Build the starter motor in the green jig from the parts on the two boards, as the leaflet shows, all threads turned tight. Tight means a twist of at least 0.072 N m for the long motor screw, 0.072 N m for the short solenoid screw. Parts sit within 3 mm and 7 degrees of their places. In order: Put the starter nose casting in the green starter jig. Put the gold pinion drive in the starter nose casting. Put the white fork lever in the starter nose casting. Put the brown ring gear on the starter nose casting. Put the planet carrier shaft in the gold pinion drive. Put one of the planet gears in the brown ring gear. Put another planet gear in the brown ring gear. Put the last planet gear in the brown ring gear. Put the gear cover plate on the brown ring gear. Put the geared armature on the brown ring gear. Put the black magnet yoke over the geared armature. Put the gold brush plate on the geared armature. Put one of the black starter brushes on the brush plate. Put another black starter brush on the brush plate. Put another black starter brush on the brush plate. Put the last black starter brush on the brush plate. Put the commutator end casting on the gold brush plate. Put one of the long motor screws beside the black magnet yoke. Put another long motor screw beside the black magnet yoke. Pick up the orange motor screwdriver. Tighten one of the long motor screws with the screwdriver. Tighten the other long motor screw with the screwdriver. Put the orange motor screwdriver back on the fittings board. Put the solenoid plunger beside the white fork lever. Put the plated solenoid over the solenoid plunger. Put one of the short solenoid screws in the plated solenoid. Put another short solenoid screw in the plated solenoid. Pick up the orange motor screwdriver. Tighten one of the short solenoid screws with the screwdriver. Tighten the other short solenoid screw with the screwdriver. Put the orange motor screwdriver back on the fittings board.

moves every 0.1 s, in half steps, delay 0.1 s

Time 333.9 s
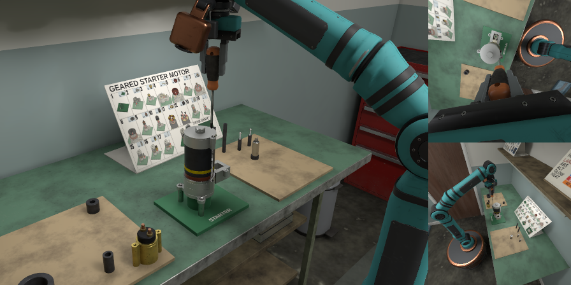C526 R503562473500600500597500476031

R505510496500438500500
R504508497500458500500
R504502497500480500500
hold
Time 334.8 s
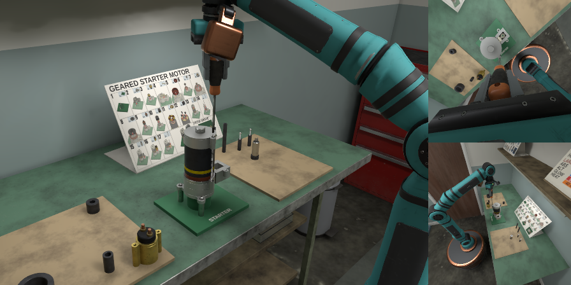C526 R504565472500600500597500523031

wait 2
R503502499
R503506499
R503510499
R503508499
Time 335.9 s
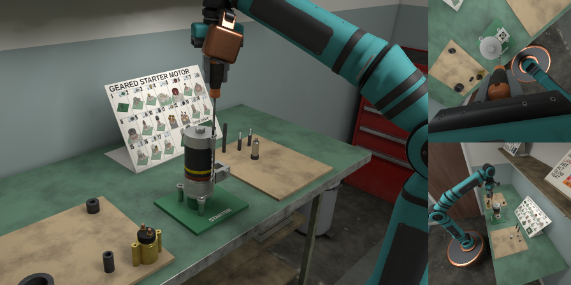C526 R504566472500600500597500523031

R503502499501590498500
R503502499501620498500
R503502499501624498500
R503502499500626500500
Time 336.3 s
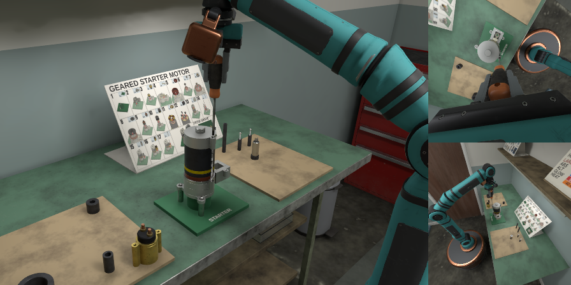C526 R504566472500600500597500478031

R503500499500624500500
R503500499500624500500
R503500499501624498500
R504500497501626498500
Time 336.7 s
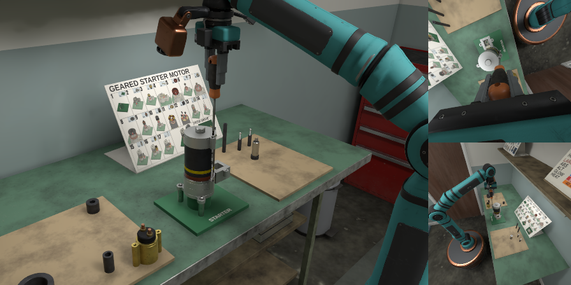C526 R504567472500600499551499414031

R504500497501626498500
R504500497501626498500
R504500497501624498500
R504500497501624498500
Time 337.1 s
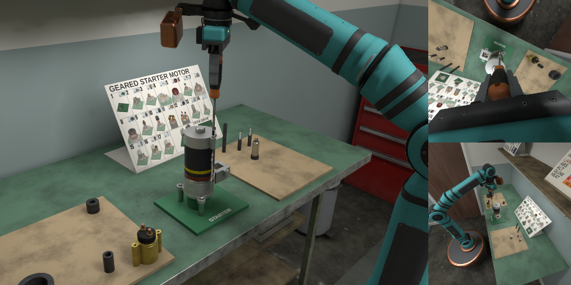C526 R504567472500600500472500404031

R504500497501624498500
R501500498499626497500
R501500498499626497500
R501500498499624497500
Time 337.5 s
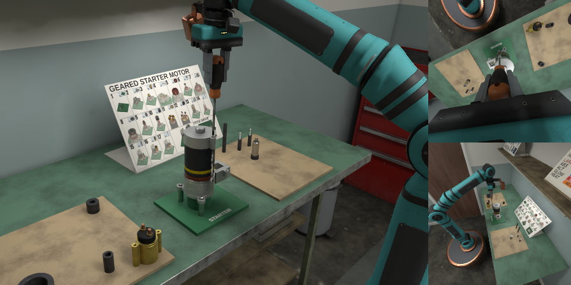C526 R504567472500600500411500454031

R504500497501624498500
R504500497500624500500
R502500497500626500500
R501500498498624499500
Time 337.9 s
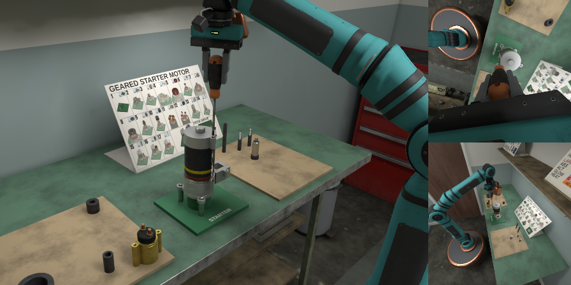C526 R504567472500600500405500532031

R501500498498624499500
R501500498498624499500
R501498498500616500500
R501494498500576500500
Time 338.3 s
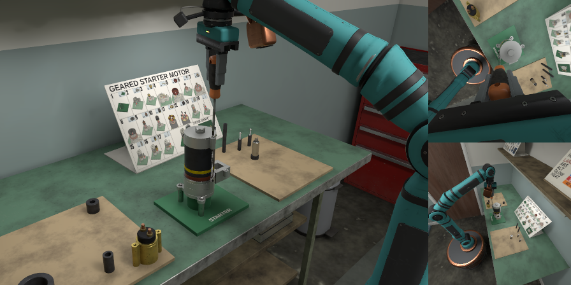C526 R504567472500600500459500591031

R503488499500524500500
R503488499500460500500
R503492499499412502500
R501496498500384500500
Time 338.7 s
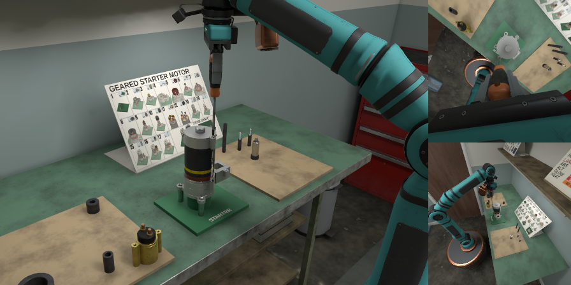C526 R504566472500600500481500598031

R501498498500378500500
R502498497500378500500
R503498499500378500500
R503496499499376502500
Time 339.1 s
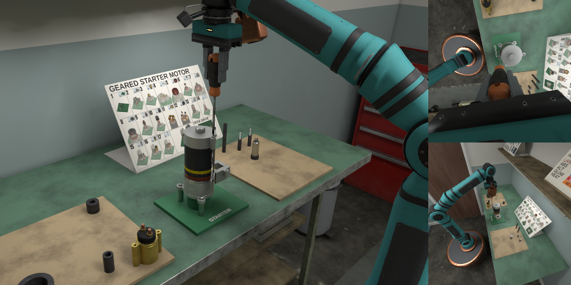C526 R504566472501600500418501557031

R503496499499376502500
R504498497499376502500
R504498497502378501500
R503498499502378501500
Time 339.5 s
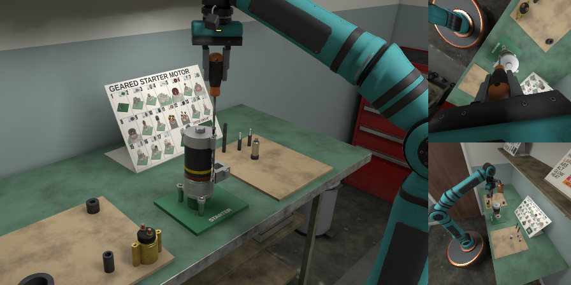C526 R504565472501600499402501480031

R501496498499376502500
R501498498497376501500
R503498499500376500500
R503498499500378500500
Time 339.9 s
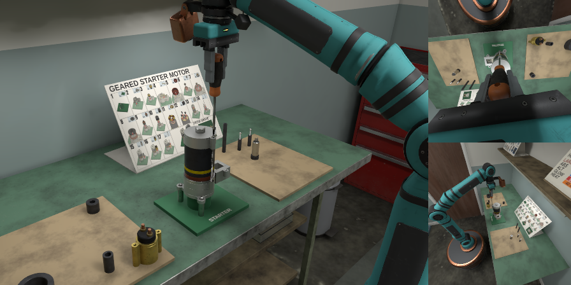C526 R504565472501600500446500416031

R503496499499378502500
R501496498497378501500
R503498499498376499500
R503498499500376500500
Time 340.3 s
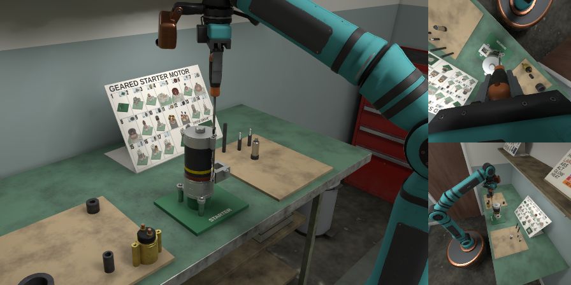C526 R504565472500600500523500403031

R503498499500376500500
R503496499499378502500
R501498498498378499500
R501498498498378499500
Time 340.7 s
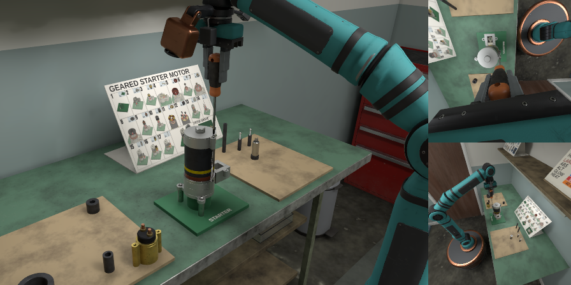C526 R504565472500600500586500450031

R501498498500384500500
R503498499500420500500
R503500499
R503504499
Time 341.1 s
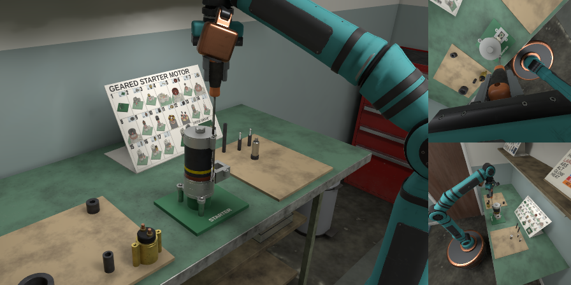C526 R504566472500600500598500519031

R501508498
R502504497500500500500
R503502499
R503500499
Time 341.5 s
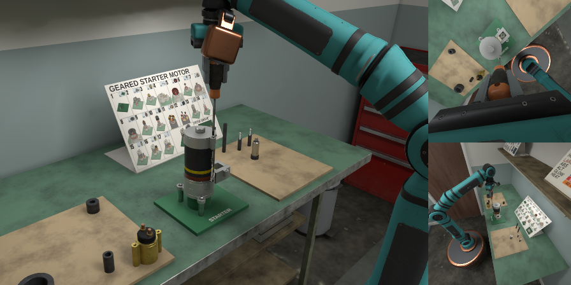C526 R504567472500600500598500522031

hold
hold
R503500499500544500500
R503500499500590500500
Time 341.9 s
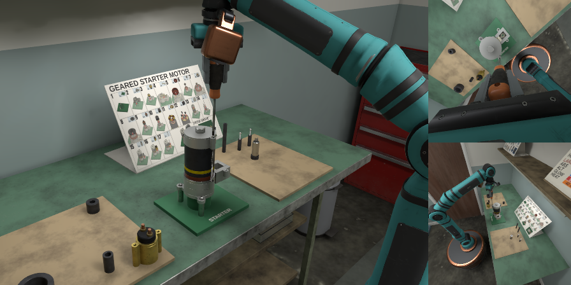C526 R504567472500600500597500522031

R503500499501620498500
R503500499501624498500
R503500499501624498500
R504500497500626500500
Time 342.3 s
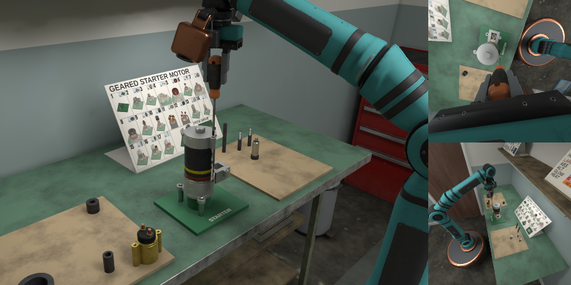C526 R504567472500600500591499458031

R504500497501626498500
R504500497501626498500
R503500499501624498500
R504500497501626498500
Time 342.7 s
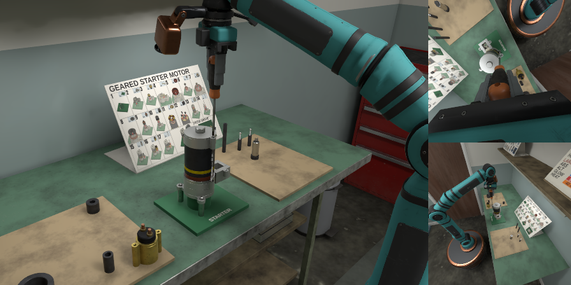C526 R504567472500600500532500405031

R504500497501626498500
R504500497501626498500
R504500497501624498500
R503500499501624498500
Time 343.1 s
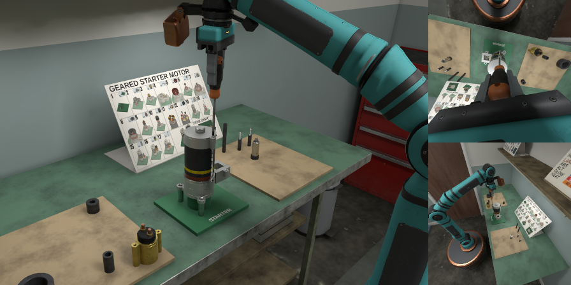C526 R504567472500600500453500412031

R503500499501624498500
R503500499499624497500
R502500497501624498500
R502500497501624498500
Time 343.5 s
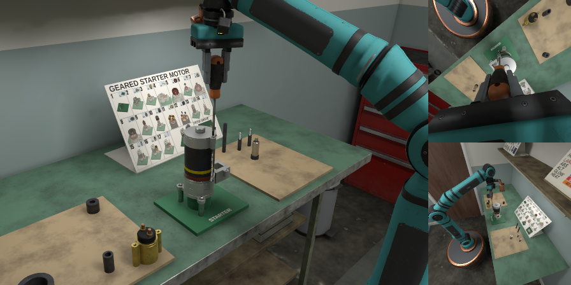C526 R504567472500600500404500473031

R502500497501624498500
R503500499498624499500
R503500499498624499500
R503500499498624499500
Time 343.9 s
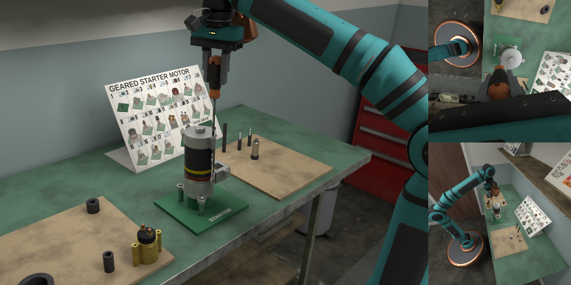C526 R504567472500600500414500552031

R501500498500624500500
R501498498498616499500
R501494498498576499500
R503488499498524499500
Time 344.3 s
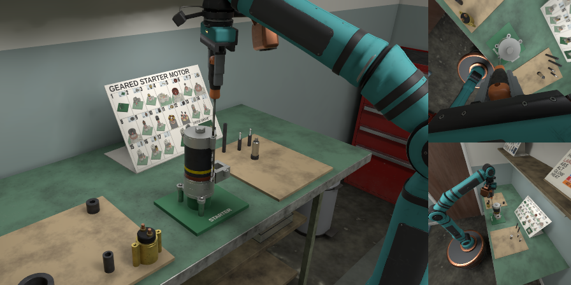C526 R504567472500600500477500597031

R503488499500458500500
R504492497499410502500
R501496498499384502500
R501498498500378500500
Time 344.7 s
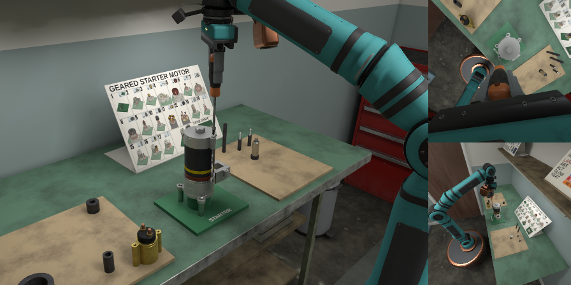C526 R504566472501600499465501594031

R501498498502378501500
R503498499502376501500
R504496497499376502500
R503496499499376502500
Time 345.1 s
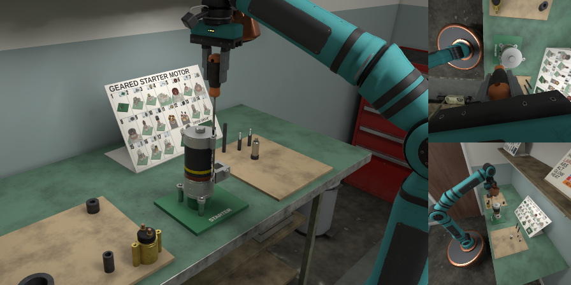C526 R504566472501600500408501540031

R501498498499378502500
R503498499499378502500
R503498499500378500500
R503496499500376500500
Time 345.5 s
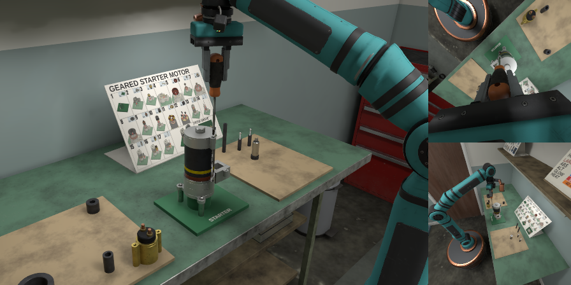C526 R504566472501600499408500461031

R501498498499376502500
R501498498499378502500
R503498499499378502500
R503496499499378502500
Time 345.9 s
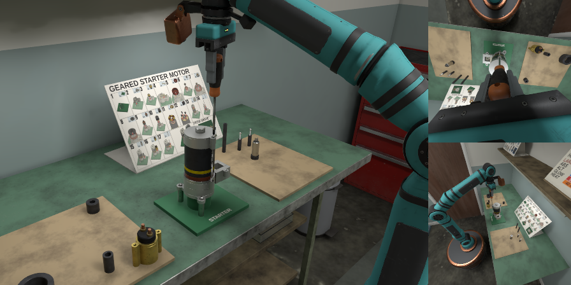C526 R504566472501600500464500407031

R503496499499376502500
R503498499499376502500
R504498497500376500500
R503498499500378500500
